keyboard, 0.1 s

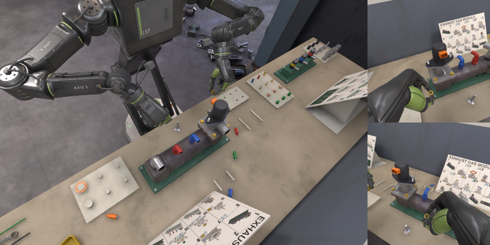R -25 630 413, 34 90 29, 65 0 -76, 2, tips 15 34 124, 16 58 125, 7 44 65, -10 42 57, -22 41 52. L 166 639 557, -34 90 -27, -63 0 78, 2, tips 15 -35 124, 16 -59 124, 7 -45 65, -10 -41 58, -22 -41 52. Base. Camera 821, 5 85 53, 100 -6 0

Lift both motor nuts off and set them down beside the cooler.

R> a10 f21 e1 x2 L> a4 f21 w3 x2
